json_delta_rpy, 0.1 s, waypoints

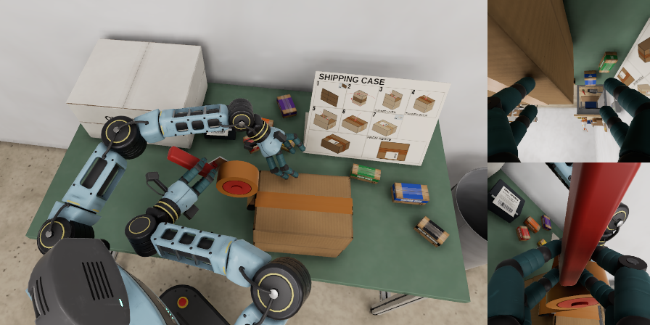R 408 118 326, 94 23 -25, 33 -46 83, 15, tips 20 -13 129, 19 19 131, -19 15 131, -19 -16 130. L 635 1 219, 29 -64 -71, 90 44 -2, 74, tips 19 46 131, 19 -44 131, -19 -46 131, -19 46 131. Base. Camera 191 -250 1062, 35 36 -86, 69 -73 -2

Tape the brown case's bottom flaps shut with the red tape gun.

{"right": {"position": {"x": -1.2, "y": 2.4, "z": -18.7}, "rotation": {"roll": -2.1, "pitch": -1.1, "yaw": 0.1}, "grip": 0.01, "thumb": {"thumb_x": -0.4, "thumb_y": 20.3, "thumb_z": -10.2}, "index": {"index_x": -1.0, "index_y": -39.3, "index_z": -24.5}, "middle": {"middle_x": -1.0, "middle_y": -38.0, "middle_z": -27.1}, "ring": {"ring_x": -1.0, "ring_y": 40.2, "ring_z": -27.0}}, "left": {"position": {"x": 0.1, "y": 0.2, "z": -6.2}, "rotation": {"roll": 1.0, "pitch": -0.7, "yaw": -0.4}, "grip": 0.64, "thumb": {"thumb_x": 0.0, "thumb_y": 0.6, "thumb_z": 0.7}, "index": {"index_x": 0.0, "index_y": 2.4, "index_z": 0.6}, "middle": {"middle_x": 0.0, "middle_y": -0.3, "middle_z": 0.0}, "ring": {"ring_x": 0.0, "ring_y": 0.3, "ring_z": 0.0}}, "base": {"forward": 0.1, "left": -0.3, "turn_left": 0.0}}
